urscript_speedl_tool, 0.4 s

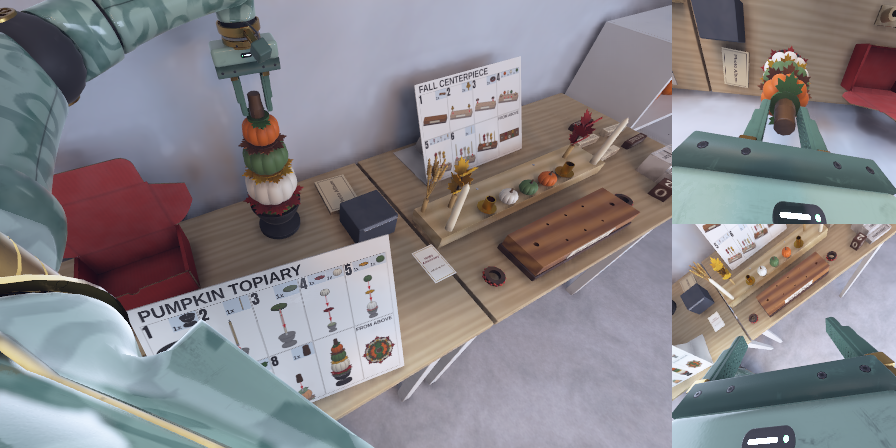R 597 268 207, -1 76 64, 100 0 3, 110. L -159 332 588, 1 100 1, -94 1 -34, 38. Base. Head 33 50. Camera 1476, 0 77 64, 100 0 0

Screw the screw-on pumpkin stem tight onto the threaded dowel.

speedl(in_tool([0.000, 0.000, 0.000, 0.00, 0.00, 0.00]), a=5) # right
rq_move(1) # right
speedl(in_tool([0.001, -0.001, -0.001, -0.01, 0.00, -1.68]), a=5) # left
rq_move(215) # left
set_base([0.000, 0.000, 0.000])
set_head([0.00, 0.00])
